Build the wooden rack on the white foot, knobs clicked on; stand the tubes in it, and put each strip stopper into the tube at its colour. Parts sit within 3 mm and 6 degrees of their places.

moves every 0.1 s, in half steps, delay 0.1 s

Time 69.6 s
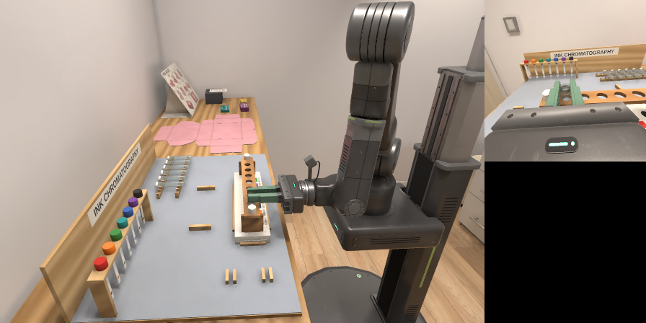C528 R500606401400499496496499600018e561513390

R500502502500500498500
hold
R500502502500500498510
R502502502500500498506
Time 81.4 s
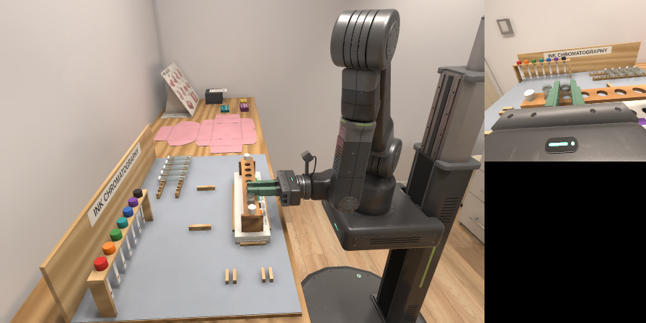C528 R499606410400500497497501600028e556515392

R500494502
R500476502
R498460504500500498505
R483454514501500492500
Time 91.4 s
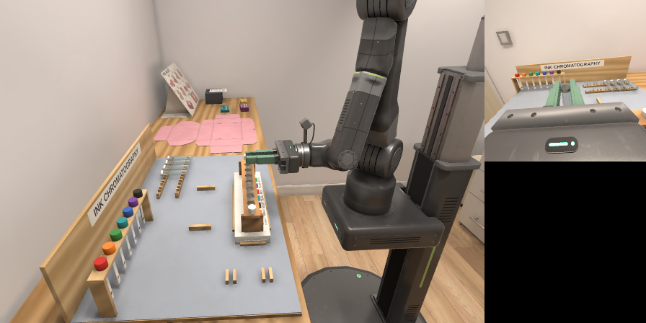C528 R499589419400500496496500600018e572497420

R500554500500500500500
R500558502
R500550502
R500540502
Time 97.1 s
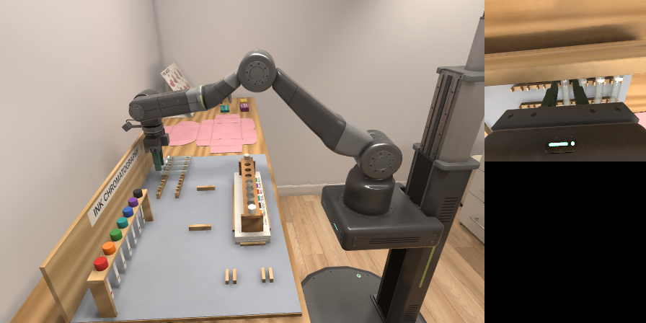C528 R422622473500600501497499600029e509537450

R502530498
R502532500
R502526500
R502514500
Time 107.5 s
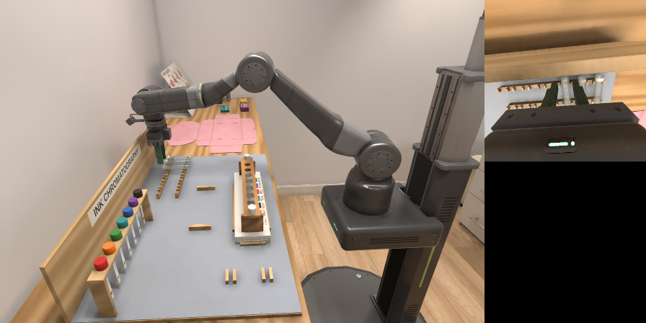C528 R422622483500600501497500600029e507540456

hold
hold
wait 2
R504496498
R506496497
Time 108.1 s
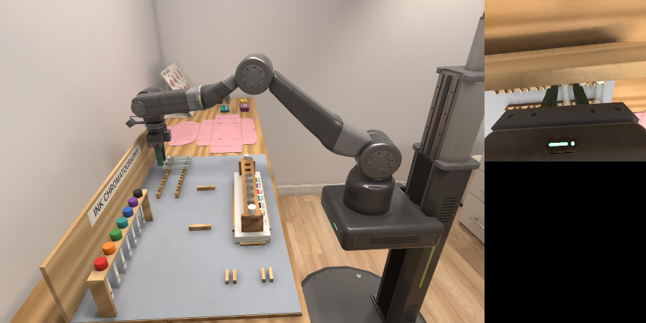C528 R422622483500600500497500600029e508540456

R504496498
hold
hold
R502516498
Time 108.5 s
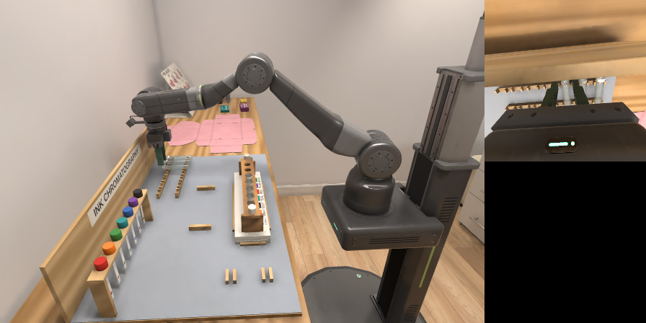C528 R422622483500600500497500600029e508539456

R502532498
R502534498
R502526498
R502514500
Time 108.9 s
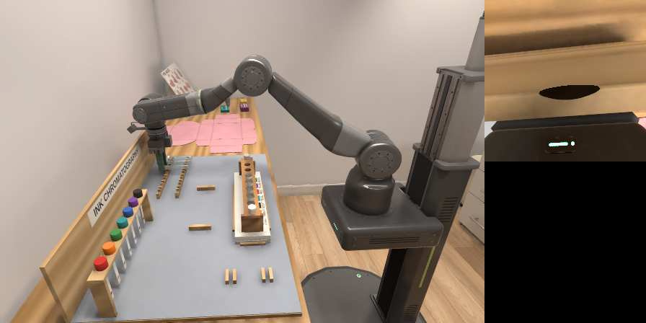C528 R422629483500600500497500600029e506542456

hold
hold
R502498498500500500471
R502498498
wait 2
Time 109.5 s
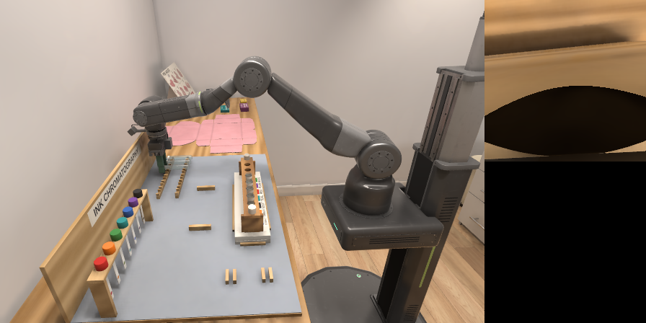C528 R422630483500600500497500600029e506542456

hold
hold
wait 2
R504476498
R507454495498500504500
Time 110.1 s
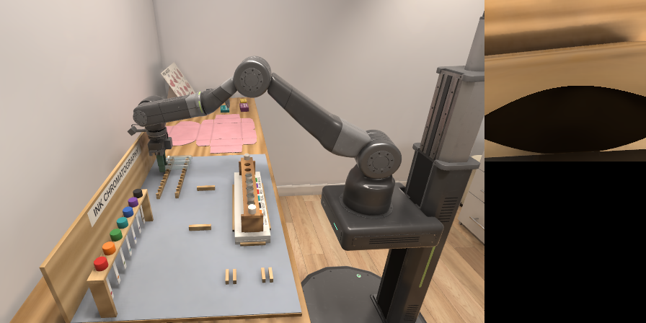C528 R422628483500600500497500600018e507541456

R520436486495500513500
R537432476492500519500
R549438468491500527500
R554450466492500533500
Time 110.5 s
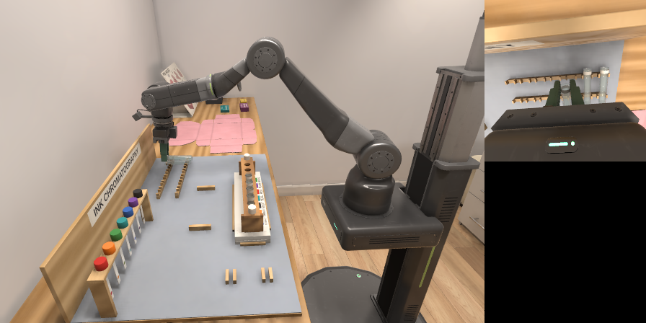C528 R429615478485599496497504600018e520524454

R554458466494500535500
R552462466494500535500
R552466466496500535500
R553466468498500534500
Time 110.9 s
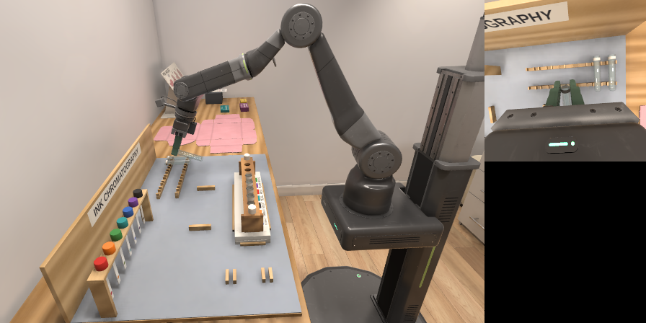C528 R440606470459591492495507600018e542507451

R551464468500500534500
R551466468500502534500
R553466468500502536500
R553466470502502536500
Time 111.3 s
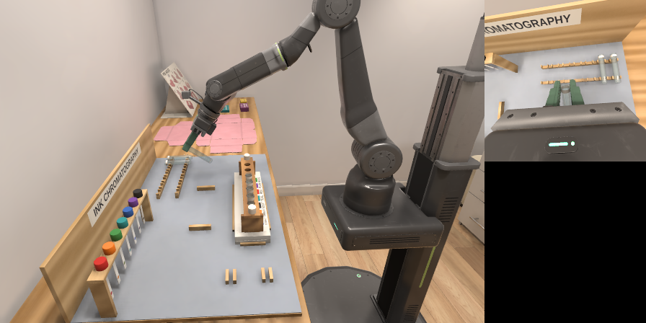C528 R452599463436576492495505600018e561498447

R555468469504504534500
R555468469504506534500
R557468469504506536500
R559468467504506536500
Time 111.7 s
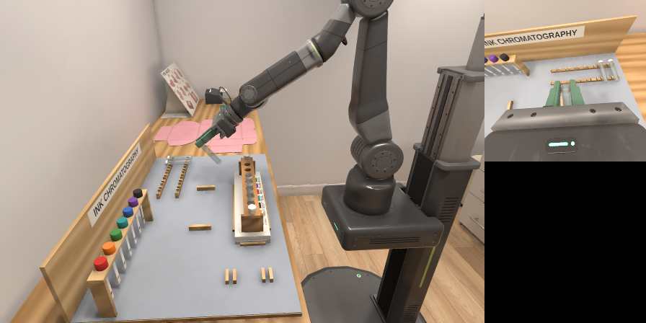C528 R464592456418557498498501600018e577493444

R560468465504506536500
R562470465502508536500
R564470464502506534500
R566470462502504534500
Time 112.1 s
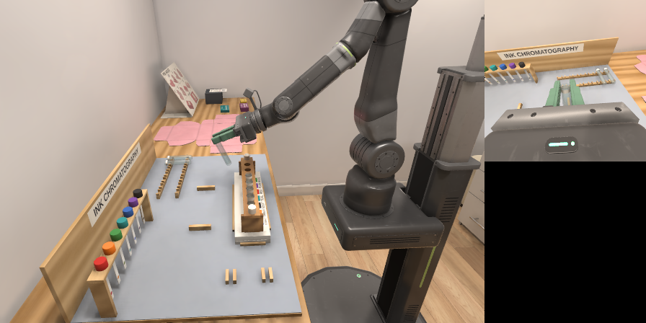C528 R478586448406533503503498600018e590492443

R572472459500504536500
R574476459500504536500
R566488464500502532500
R555502469499498524500
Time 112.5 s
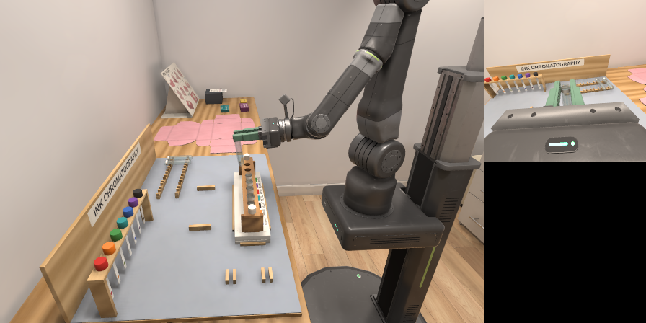C528 R494581440400507506506499600018e591492442

R532518478500498516500
R513526490
R504520496
R502506500500498502500
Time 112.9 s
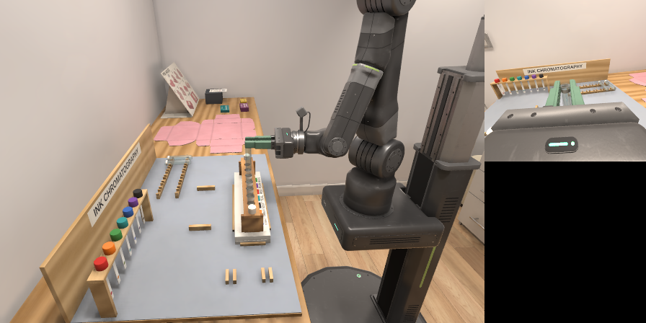C528 R499585437400500506506500600018e579494433

R500500502
R498500500500500500500
R500500500
hold
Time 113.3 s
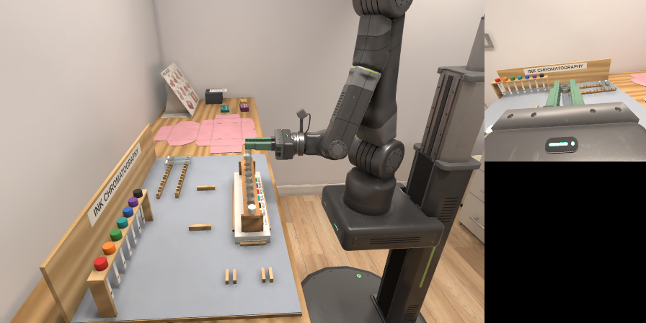C528 R499585437400500505505500600018e578494432

hold
hold
R498502502
hold
R498502502
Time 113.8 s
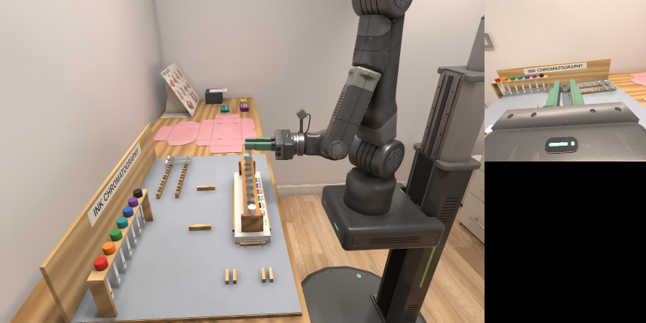C528 R499586437400500505505500600018e577494431

hold
hold
hold
R500508500
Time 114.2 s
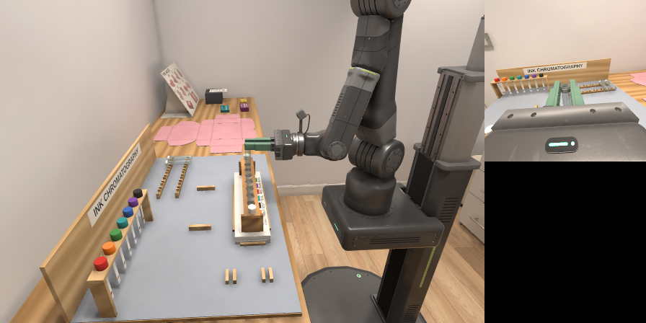C528 R498586437400500505505500600018e576494431

R500516500498500500500
R500524498
R500530500
R500546500
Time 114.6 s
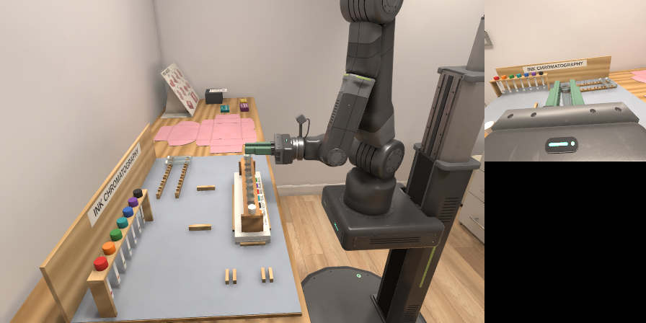C528 R498591437400500505505500600018e565498424

R500558500
R500554500
R500544502
R502532502
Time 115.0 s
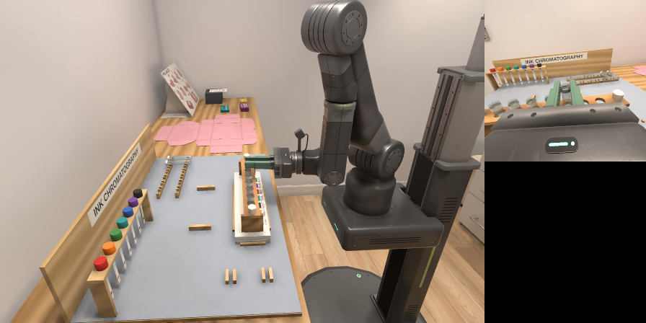C528 R498602437400500505505500600018e542514408

R502524502
R502514502
hold
hold
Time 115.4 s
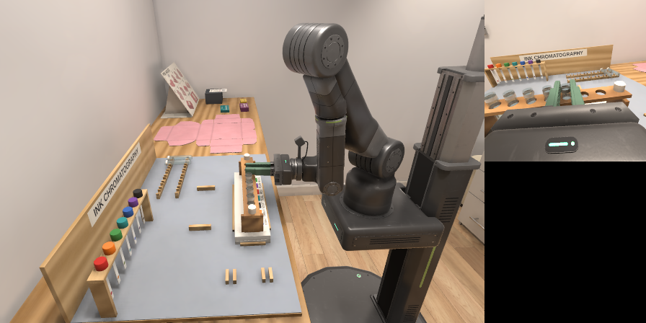C528 R499606437400499505505500600018e536520404

R500502502500500500510
R500502502500500498506
R500502500500500498500
hold
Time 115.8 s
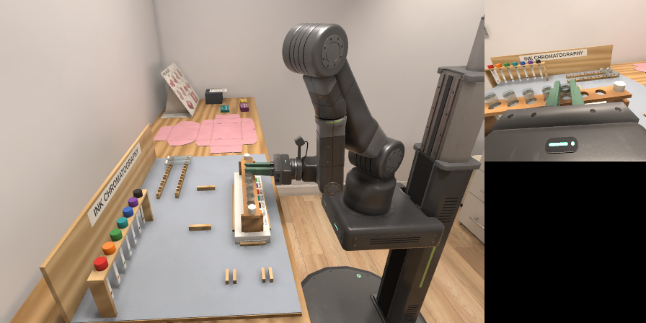C528 R498606437400499505505501600023e536520404

hold
hold
R500494502
R500476502
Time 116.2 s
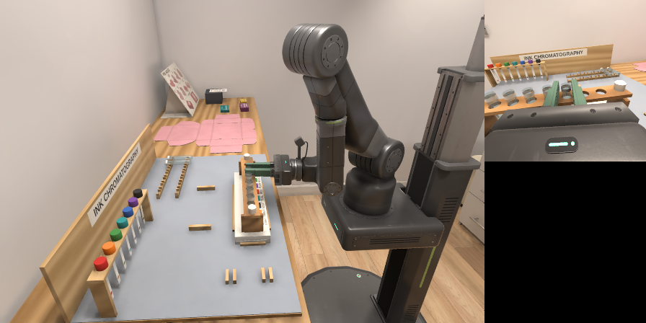C528 R498606437400500505505500600024e536519405

R497458506500500498505
R484452516499504494500
R465458528500506486500
R441476543501506476500
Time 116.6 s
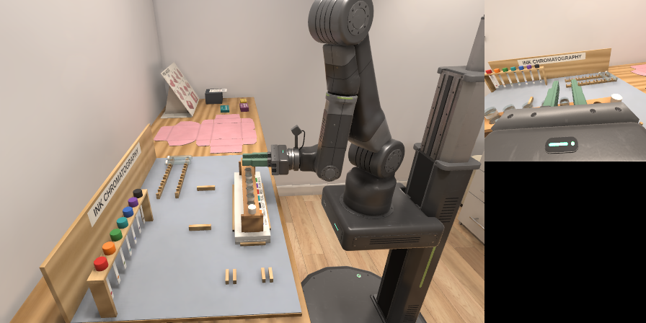C528 R494597440400505508508500600024e558501423

R424492555502506468500
R420504556502502464500
R423510551500498464500
R429512548500496464500
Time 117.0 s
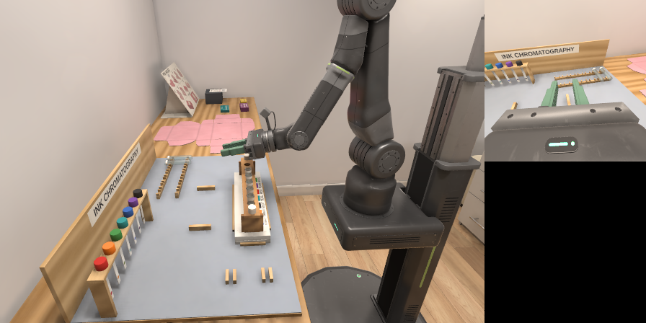C528 R477596452405529509509497600029e571495439

R433514546498494462500
R437516544496494462500
R441518543496494462500
R442518541496494462500
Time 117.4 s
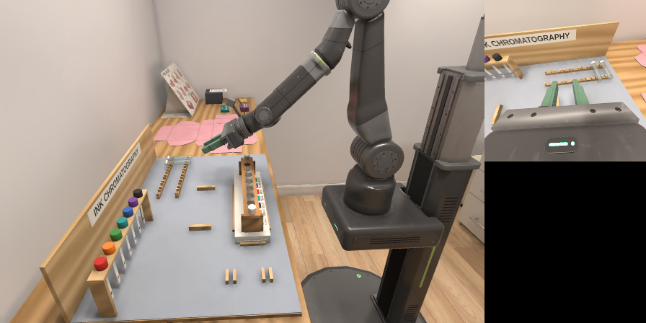C528 R462600462417555504503498600029e568495444

R446518540496494462500
R448518540496494464500
R450518538496494464500
R452520536496496462500
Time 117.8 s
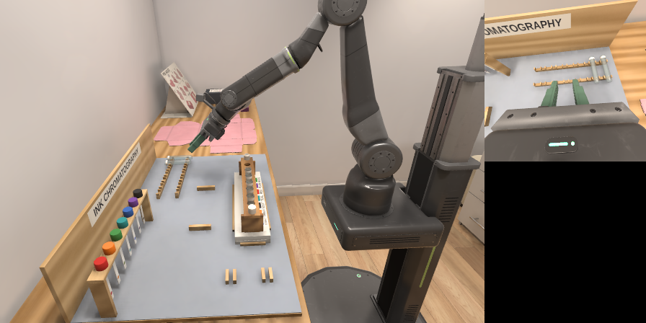C528 R450603471435576498498501600029e556500449

R454518536498498462500
R454518536500498464500
R454518536500498464500
R454520538500498464500
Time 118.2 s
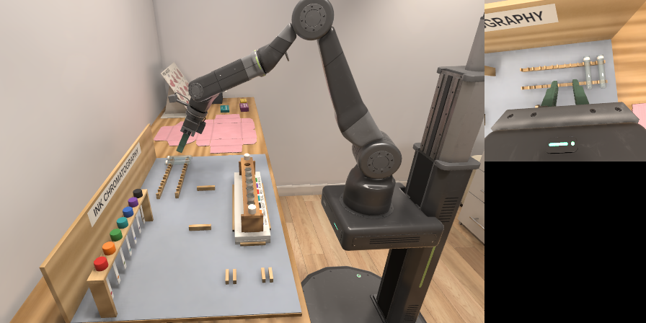C528 R439608479459591496497503600029e539509454

R454520538502498464500
R452520538504500463500
R452522540504500465500
R456530537505500469500
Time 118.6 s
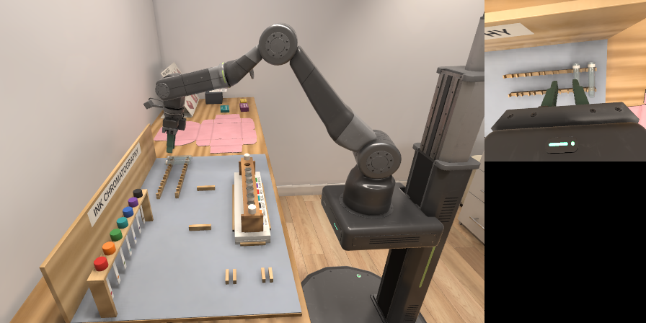C528 R428613488487599497497502600029e518526459

R463536532505500475500
R476540519504500485500
R489536507503500494500
R498520500
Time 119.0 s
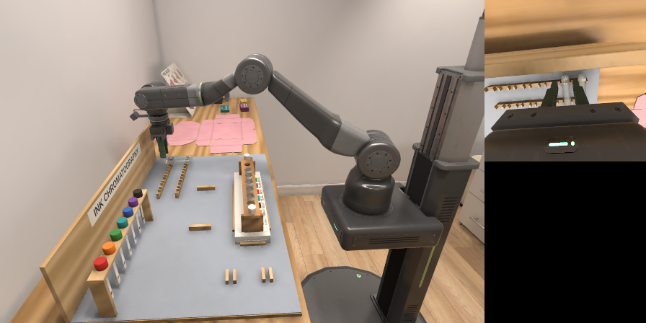C528 R422622493500600500497500600029e507543461

hold
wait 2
R502498500
hold
R504496498
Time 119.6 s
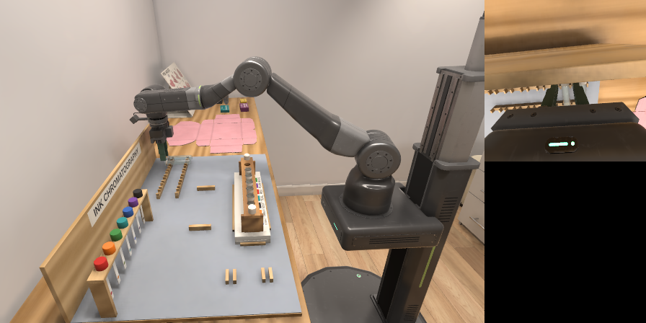C528 R422623493500600500497500600029e506543461

hold
R504496498
hold
hold
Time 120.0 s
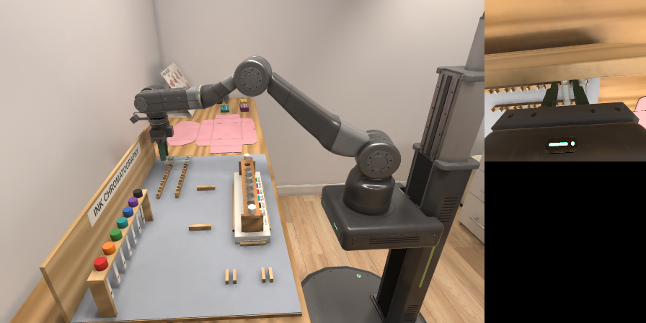C528 R422622493500600500497500600029e507542461

hold
R502514498
R502530498
R502534498
R502528498
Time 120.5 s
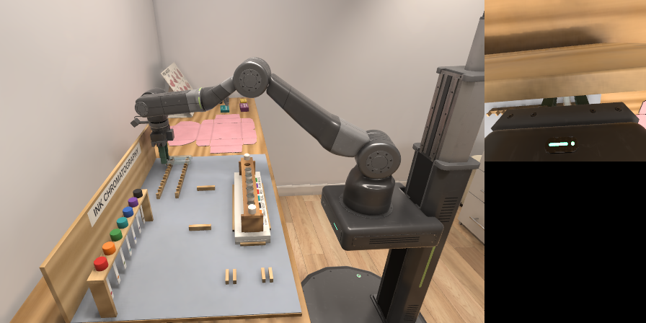C528 R422628493500600500497500600029e506544461

hold
R502504500
hold
R502498500500500500471
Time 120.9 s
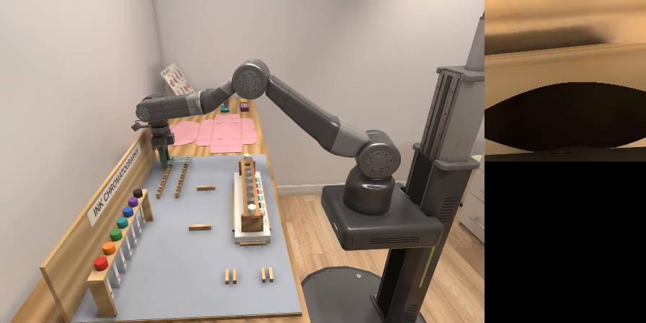C528 R422630493500600500497500600029e505545461

hold
hold
hold
hold
hold
